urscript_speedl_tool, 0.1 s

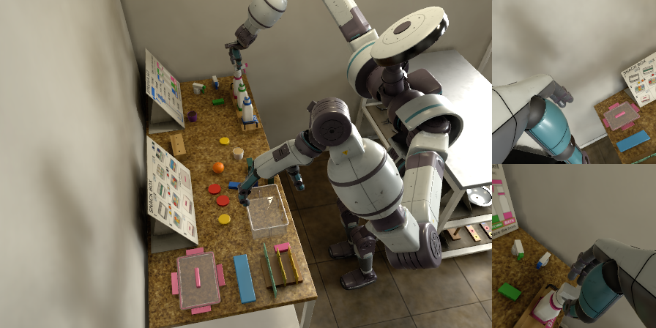R -80 1159 1816, 2 100 1, -32 0 95, 39, tips 21 28 153, 34 87 155, 9 88 154. L 46 765 622, 0 100 0, 98 0 21, 119, tips 21 14 152, 30 -130 154, 6 -130 154. Base. Camera 1398, -2 73 68, 100 3 0

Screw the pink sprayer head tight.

speedl(in_tool([-0.005, -0.010, 0.059, 0.07, 0.01, -0.12]), a=5) # right
rq_move(171) # right
set_thumb([0.000, 0.000, 0.000]) # right
set_index([0.000, 0.000, 0.000]) # right
set_middle([0.000, 0.000, 0.000]) # right
speedl(in_tool([0.000, 0.000, 0.000, 0.00, 0.00, 0.00]), a=5) # left
rq_move(0) # left
set_thumb([0.000, 0.000, 0.000]) # left
set_index([0.000, 0.000, 0.000]) # left
set_middle([0.000, 0.000, 0.000]) # left
set_base([0.000, 0.000, 0.00])
